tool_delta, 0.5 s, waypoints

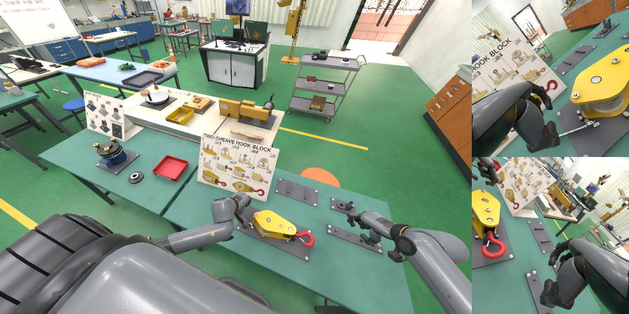R 465 633 203, -1 100 1, -21 -1 98, 14, tips 17 25 108, 26 68 109, 6 43 75, -13 40 67. L 34 704 323, 7 100 3, -51 6 -86, 11, tips 17 -27 108, 26 -65 109, 6 -44 75, -13 -40 66. Base. Camera 1577, 0 73 68, 100 0 0

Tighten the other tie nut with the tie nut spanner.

R499500500501501500501t500500500i500500500m500500499r500500500 L492514547500497494501t500501500i500500500m500499500r500500500 B500500500
